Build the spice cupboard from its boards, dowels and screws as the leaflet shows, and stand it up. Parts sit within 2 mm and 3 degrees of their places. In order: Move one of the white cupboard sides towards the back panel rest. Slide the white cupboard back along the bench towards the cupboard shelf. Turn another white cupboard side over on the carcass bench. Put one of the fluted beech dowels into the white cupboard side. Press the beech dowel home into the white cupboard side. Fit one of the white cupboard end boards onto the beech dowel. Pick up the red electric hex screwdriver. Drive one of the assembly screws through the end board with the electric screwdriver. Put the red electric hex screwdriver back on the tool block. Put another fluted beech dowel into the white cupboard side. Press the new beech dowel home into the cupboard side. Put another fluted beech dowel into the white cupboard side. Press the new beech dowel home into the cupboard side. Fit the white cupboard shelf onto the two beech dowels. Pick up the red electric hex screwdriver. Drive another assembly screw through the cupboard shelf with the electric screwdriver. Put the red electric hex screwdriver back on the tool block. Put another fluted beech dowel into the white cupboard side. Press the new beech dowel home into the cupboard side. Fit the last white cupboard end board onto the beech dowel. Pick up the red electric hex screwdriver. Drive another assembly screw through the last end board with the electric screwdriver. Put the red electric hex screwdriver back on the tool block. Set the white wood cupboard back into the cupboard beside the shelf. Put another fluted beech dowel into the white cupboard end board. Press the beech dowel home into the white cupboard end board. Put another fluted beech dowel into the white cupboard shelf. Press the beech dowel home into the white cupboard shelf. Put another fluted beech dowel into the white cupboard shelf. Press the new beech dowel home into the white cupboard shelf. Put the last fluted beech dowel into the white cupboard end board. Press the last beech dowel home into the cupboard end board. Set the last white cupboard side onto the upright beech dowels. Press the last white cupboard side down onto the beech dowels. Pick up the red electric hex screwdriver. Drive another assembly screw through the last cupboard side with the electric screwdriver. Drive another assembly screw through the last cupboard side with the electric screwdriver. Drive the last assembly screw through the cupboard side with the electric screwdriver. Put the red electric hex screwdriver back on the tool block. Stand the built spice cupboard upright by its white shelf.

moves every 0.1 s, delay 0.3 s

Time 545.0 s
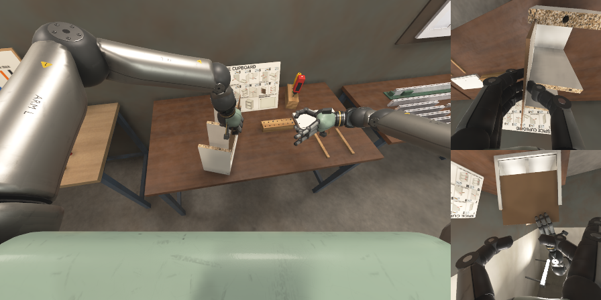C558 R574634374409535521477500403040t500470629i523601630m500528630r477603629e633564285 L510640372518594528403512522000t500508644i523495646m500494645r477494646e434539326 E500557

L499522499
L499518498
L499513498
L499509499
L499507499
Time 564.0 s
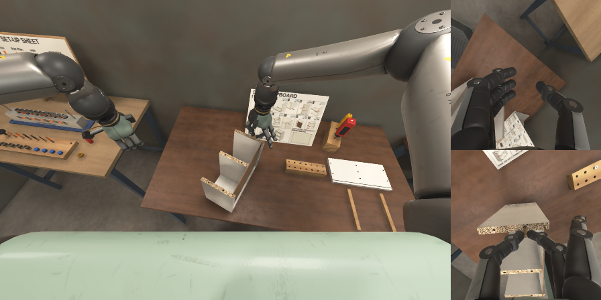C558 R535646366500600500587500450003t500489645i523584643m500509647r477582644e583534323 L414624347492597524457475587034t500526645i523475647m500475647r477475646e369532282 E500557

hold
hold
R502495498
R501490498
R501491498
hold
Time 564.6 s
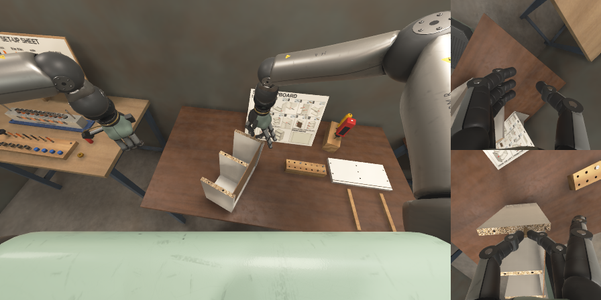C558 R535646366500600500587500450003t500488645i523584643m500509647r477582644e583535323 L414624347492597524457475587034t500526645i523475647m500475647r477475646e369532282 E500557

Rt500503499i500506496m500495498
Rt500504498m500493497
Ri500505497m500493497
Rr500499500
R502499501t500503499i500504497m500495498r500500499
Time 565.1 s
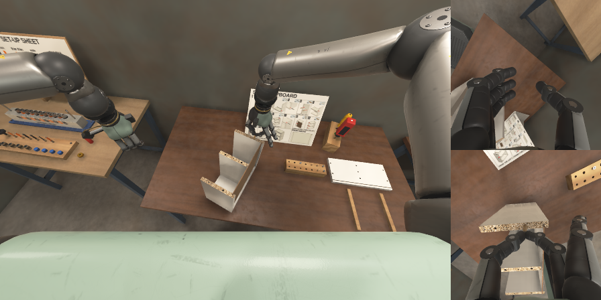C558 R535644366500600500587500450000t500491644i523585643m500505645r477582644e584533323 L414624347492597524457475587034t500526645i523475647m500475647r477475646e369532282 E500557

R505499505t500504499i500503498m500494498
R507500508m500493497r500499500
R507500509i500502499r500498501
R506501507t500505498r500497502
R504503502i500499500
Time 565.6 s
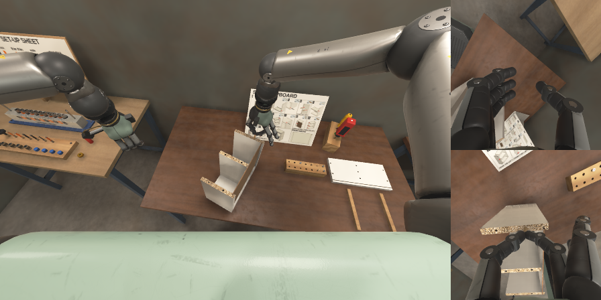C558 R536644368500600500587500450000t500491644i523588641m500505645r477582643e583533323 L414624347492597524457475587034t500526645i523475647m500475647r477475646e369532282 E500557

R502504499r500498501
R500503498i500499501
R500503497t500502499i500495503m500496499r500498500
R500503497i500498501m500497499r500505498
R500503497t500501499i500503498m500498499r500508496
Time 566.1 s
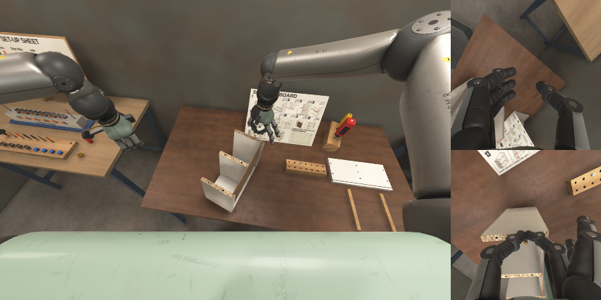C558 R538645370500600500587500450000t500491644i523588640m500505645r477579645e583534323 L414624347492597524457475587034t500526645i523475647m500475647r477475646e369532282 E500557

R501504498i500504497r500510495
R501503499r500507496
R501501499i500502498m500497499r500505497
Ri500501499r500503498
Rt500503500i500501499r500502499
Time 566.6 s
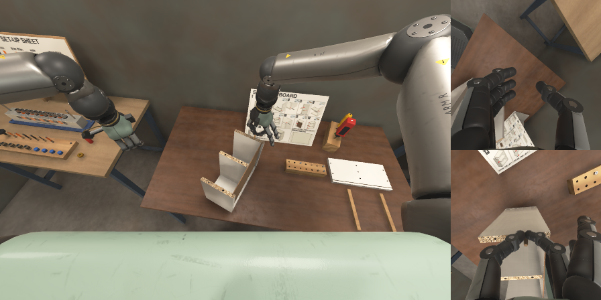C558 R537648370500600500587500450000t500490644i523589640m500505646r477586641e582536324 L414624347492597524457475587034t500526645i523475647m500475647r477475646e369532282 E500557

Rr500502499
Rt500502500i500502499m500498499r500502499
Rt500497500i500506496m500503500r500506496
Rt500493500i500510493m500508501r500510492
Rt500492500i500510492m500510501r500511491
Ri500508494
Rr500504497
hold
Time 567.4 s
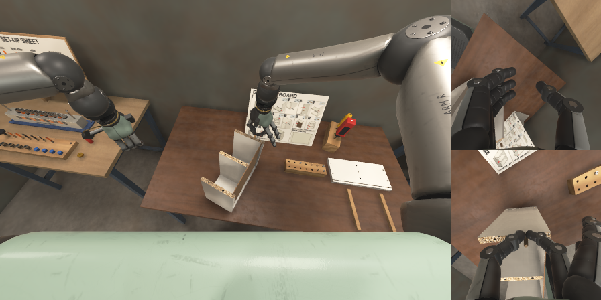C558 R537648370500600500587500450001t500489645i523595635m500508646r477595635e582536324 L414624347492597524457475587034t500526645i523475647m500475647r477475646e369532282 E500557

hold
R500496497
R498489493
R497485490
R497486490
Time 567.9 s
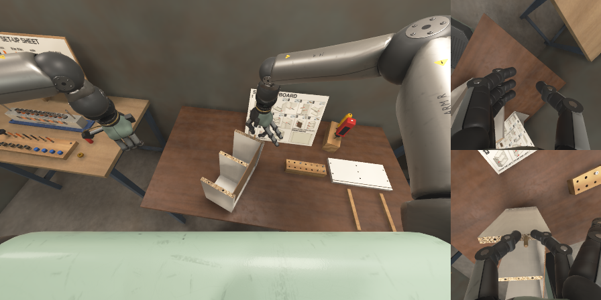C558 R537648370500600500587500450016t500483645i523603629m500516647r477603629e582536324 L414624347492597524457475587034t500526645i523475647m500475647r477475646e369532282 E500557

R497489493
R499494496
hold
hold
hold
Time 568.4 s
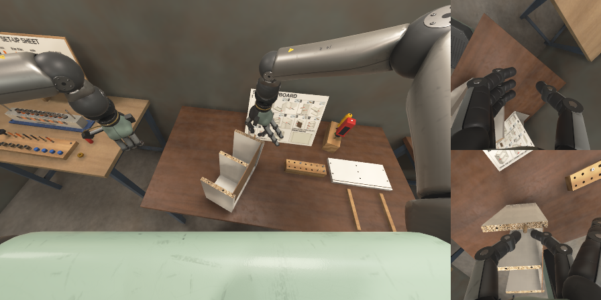C558 R535642366500600500587500450016t500483645i523603629m500516647r477603629e584532323 L414624347492597524457475587034t500526645i523475647m500475647r477475646e369532282 E500557

Rt500503500m500496500
Rt500505500m500494500
hold
Rt500505500m500494499
Rt500505500m500494499
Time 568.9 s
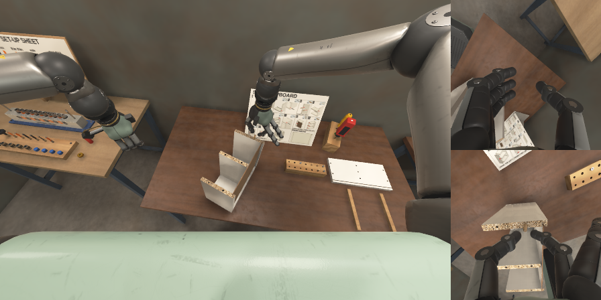C558 R535641366500600500587500450013t500483645i523603629m500515647r477603629e584532322 L414624347492597524457475587034t500526645i523475647m500475647r477475646e369532282 E500557

Rt500505500m500494500
Rt500505500
Rt500501500m500499500
Rt500511495i500498502m500484491r500499501
Rt500524486i500496504m500465475r500496503
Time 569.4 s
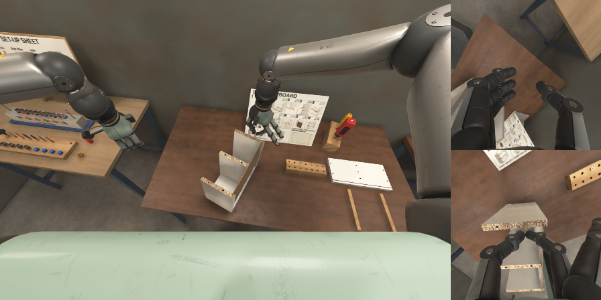C558 R535641366500600500587500450000t500490645i523603629m500506647r477603629e584532322 L414624347492597524457475587034t500526645i523475647m500475647r477475646e369532282 E500557

R501500498t500529481i500494505m500459468r500492506
Rt500523487i500493506m500467478
R501501499t500515491i500494505m500476485r500494505
R501502499t500508495i500494505m500485492r500493504
R501504499t500502498i500493505m500494497r500493504
R501506499t500499499i500493505m500499499r500493504
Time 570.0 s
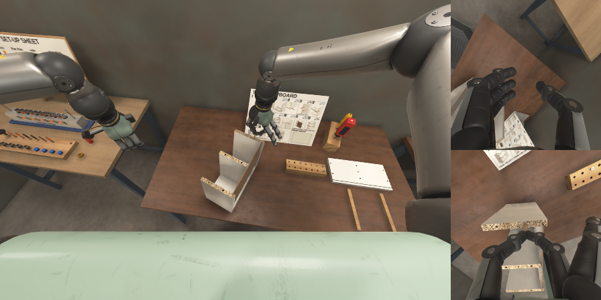C558 R535642366500600500587500450000t500493644i523597634m500504646r477595635e584532322 L414624347492597524457475587034t500526645i523475647m500475647r477475646e369532282 E500557

R501507498i500498501r500494504
R501508498i500502498r500497502
R501509499t500503499i500506495m500495498r500503499
R501511499t500504499i500509493r500507496
R501512499i500510492m500494499r500508495
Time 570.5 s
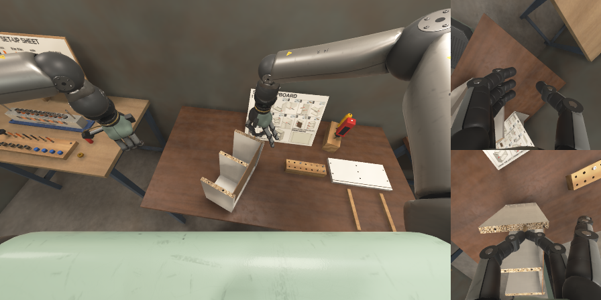C558 R535645366500600500587500450000t500491643i523589640m500505645r477586641e584534323 L414624347492597524457475587034t500526645i523475647m500475647r477475646e369532282 E500557

R501514499i500509493r500506496
R501516498t500504500i500508494r500505496
R503516498m500490497
R504512499t500508498m500487495
R503510499t500509497m500486495
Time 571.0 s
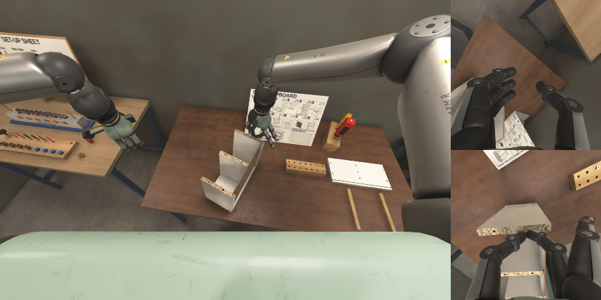C557 R535648367500600500587500450001t500491643i523593637m500509647r477594636e583536325 L414624348492597525457475587034t500526645i523475647m500475647r477475646e369532284 E500557

R503512499t500510497m500485494
R503513500t500511496m500483493r500499501
Rt500512496i500499500m500482493
Rt500513495m500481492r500498501
R504513499i500499500m500479491r500498501
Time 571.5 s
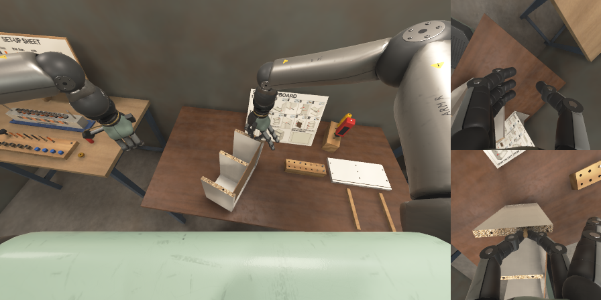C557 R535650367500600500587500450001t500490645i523599633m500508647r477596634e583538325 L415624348492597525457474587034t500526645i523475647m500475647r477475646e369532284 E500557

Rt500514494i500496503m500478490
hold
Rt500515494m500476489r500499501
Rt500516493i500498502m500475488
R504511499t500508497i500499500m500487495
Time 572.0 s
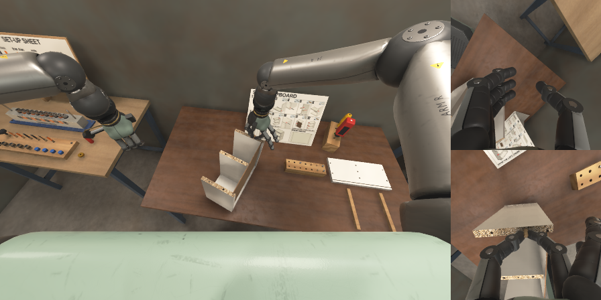C557 R535650368500600500587500450000t500490645i523596634m500508646r477594636e583538325 L415624348493597525457475587034t500526645i523475647m500475647r477475646e369532284 E500557

R504508499t500499500i500501499m500499500r500500499
R504505499m500501500r500501499
R504501499t500499500r500501499
R504499499t500499500m500501500
R503498499t500499500m500501500
Rt500495500i500501499m500505500
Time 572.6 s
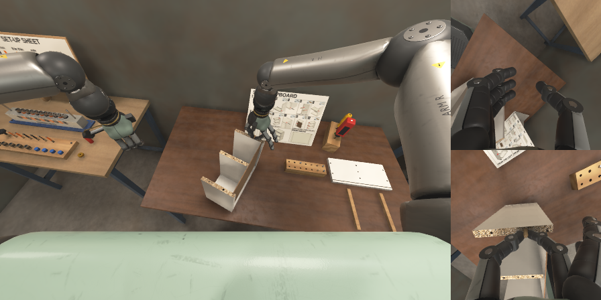C557 R535649367500600500587500450003t500489644i523594636m500509646r477593636e583537325 L415624348492597524457475587034t500526645i523475647m500475647r477475646e369532283 E500557

R502497498t500493500i500504497m500508500r500505497
R502493498t500492500i500506495m500507500r500506496
R501487498t500495500i500506495m500504500r500506495
R500484499t500499500i500505496m500501500r500504496e497489499
R500484499t500501500
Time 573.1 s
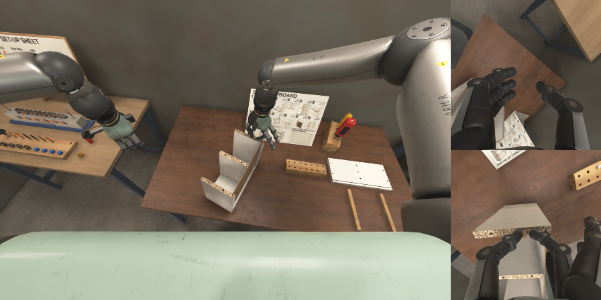C558 R535649366500600500587500450014t500483645i523596634m500515647r477596634e583537324 L414624347492597524457475587034t500526645i523475647m500475647r477475646e369532282 E500557

R501487499r500503498
R501494498r500501500
Rr500501500
hold
hold
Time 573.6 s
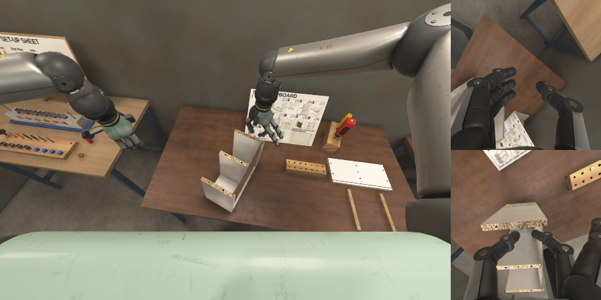C558 R535642366500600500587500450019t500481645i523602629m500517647r477603629e584532323 L414624347492597524457475587034t500526645i523475647m500475647r477475646e369532282 E500557

R501501500t500503500m500497500
R501503500t500505500m500495500
R501504499t500505500
R501503499t500505500m500495500
R501502499500501501500t500505500m500495500
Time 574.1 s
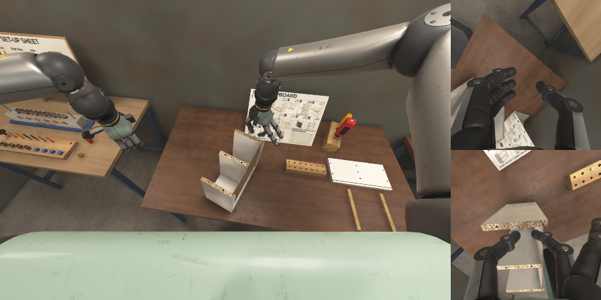C558 R535642366500600500587500450017t500482645i523602629m500516647r477602630e584532323 L414624347492597524457475587034t500526645i523475647m500475647r477475646e369532282 E500557

R501502499t500505500m500495500
R502501499500500500500t500505500m500495500
R501501498t500505500m500495500
Rt500501500m500499500
R501501499t500510495i500498502m500484492r500499500
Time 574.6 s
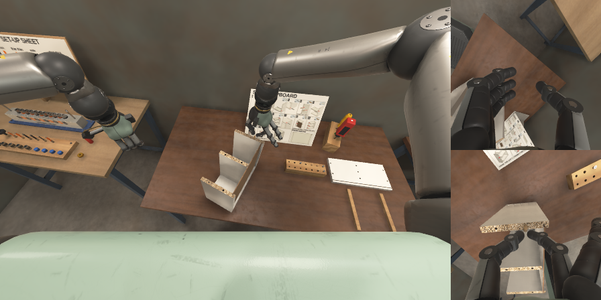C558 R535644366500600500586500449002t500489645i523602629m500509647r477602630e584533323 L414624347492597524457475587034t500526645i523475647m500475647r477475646e369532282 E500557

Rt500524486i500495504m500465476r500497502
Rt500529482i500494505m500459469r500493506
R501500498t500522487i500494505m500468478r500490508
Rt500515492i500494505m500476486r500490507
Rt500508495i500493505m500485492r500491506
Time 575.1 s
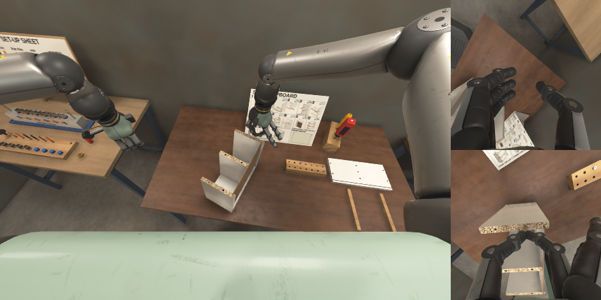C558 R535644366500600500586500450000t500493644i523599632m500504646r477597634e583533323 L414624347492597524457475587034t500526645i523475647m500475647r477475646e369532282 E500557

Rt500501498i500493505m500495497r500493504
Rt500499499i500493504m500499499r500499501
R501502499t500499499i500494504r500503498
R501505499i500497502m500499499r500505496
R501506499i500500499r500506496
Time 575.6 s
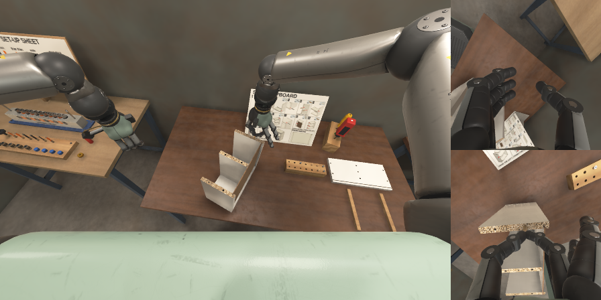C558 R535645366500600500586500450000t500492644i523590639m500505646r477584643e583534323 L414624347492597524457475587034t500526645i523475647m500475647r477475646e369532282 E500557

R501506499i500502498r500504497
R501507498t500503499i500506496m500495498r500503497
R501508498i500508495m500493498r500503497
R502509499t500504500i500507496m500491497r500505497
R502509499t500505499i500505497r500505497
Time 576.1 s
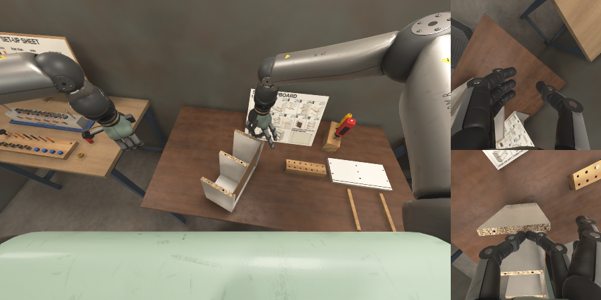C557 R535647367500600500586500450000t500491643i523587640m500507645r477591639e583535324 L414624347492597525457475587034t500526645i523475647m500475647r477475646e369532283 E500557

Rt500507499m500489497
Rt500509497m500487495r500503498
R503502500t500510496i500501499m500485494
Rt500511496m500483493
Rt500509497m500487495r500502498
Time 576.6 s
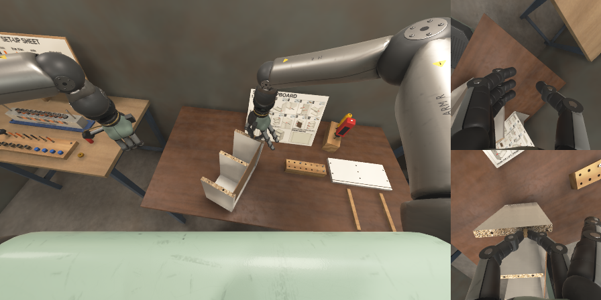C557 R535649366500600499586500450002t500489645i523596635m500509647r477594636e582537324 L414624348492597524457475587034t500526645i523475647m500475647r477475646e369532283 E500557

Rt500503499m500496498r500499501
Rt500499500i500500501m500501500
Rm500501500
Rt500499500m500501500
Rt500499500m500501500
Rt500497500m500503500
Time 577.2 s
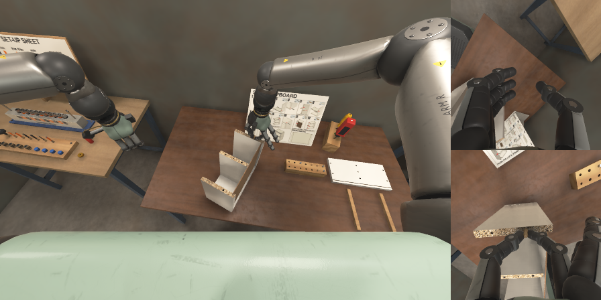C557 R535649366500600499586500450004t500488645i523597634m500510647r477594636e583537324 L415624348492597524457475587034t500526645i523475647m500475647r477475646e369532283 E500557

Rt500492500i500503498m500508500r500502498
Rt500488499i500504496m500512499r500505496
Rt500483499i500504496m500517499
Rt500480499i500505495m500519499r500504497
Rt500481499m500517499r500504496
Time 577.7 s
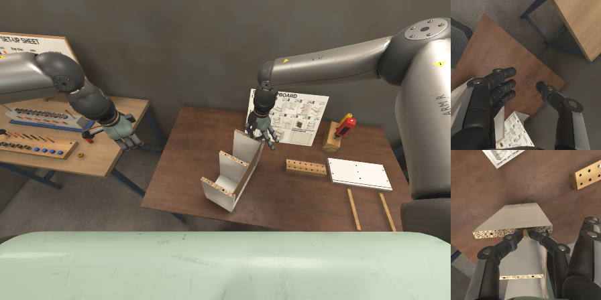C558 R535650366500600499586500450011t500485645i523596635m500514646r477595636e583537324 L414624347492597524457475587034t500526645i523475647m500475647r477475646e369532283 E500557

Rt500488500i500503497m500512500r500504497
Rt500500501i500502499
Rt500506501m500506501
Rt500507501m500504502
Rt500506501
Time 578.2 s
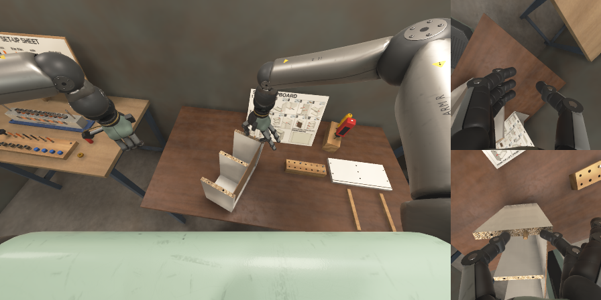C558 R535650366500600500586500450051t500463644i523602629m500532645r477601631e583537324 L414624347492597524457475587034t500526645i523475647m500475647r477475646e369532282 E500557

Rt500504500m500502501
Rt500503500m500502501
Rm500501502
Rt500502500
Rt500504499m500499500
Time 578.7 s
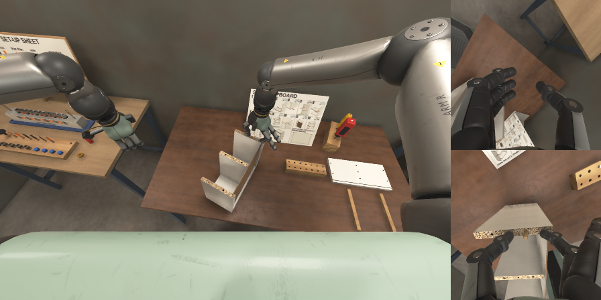C558 R535650366500600500586500450044t500470645i523603629m500532646r477602630e583537324 L414624347492597524457475587034t500526645i523475647m500475647r477475646e369532282 E500557

Rt500511497i500498502m500484496r500496503
R501500499t500499500i500500499m500498500r500501499
R501497499m500500501r500501499
R501489499
R501482499500501500500i500504496
R500482498500508500500i500504496m500501500
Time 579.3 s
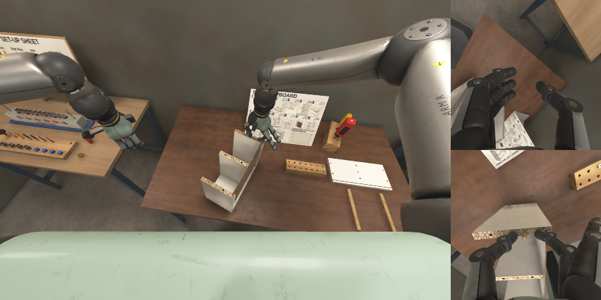C558 R535650366500600499586500450030t500476644i523601631m500524646r477601631e582537324 L414624347492597524457475587034t500526645i523475647m500475647r477475646e369532282 E500557

R500487498500516500500i500504496
R501493499500525500500t500499500
R501498499500531501500
R501500499500533501500
R501500499500533500500i500504496
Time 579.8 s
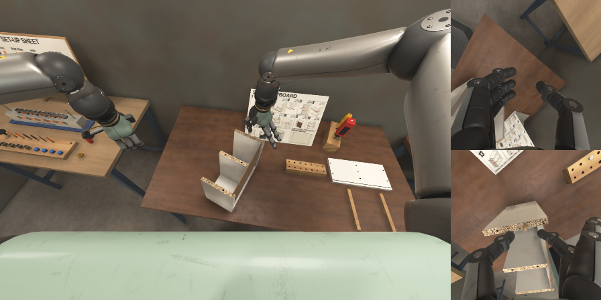C558 R535642366500600500577500436039t500471645i523599632m500528647r477602629e584534323 L414624347492597524457475587034t500526645i523475647m500475647r477475646e369532282 E500557

R501500499499533500500
R501500498499534500500e500507501
R501500499500534500500i500504496
R501500499500533500500
R501500499500533500500
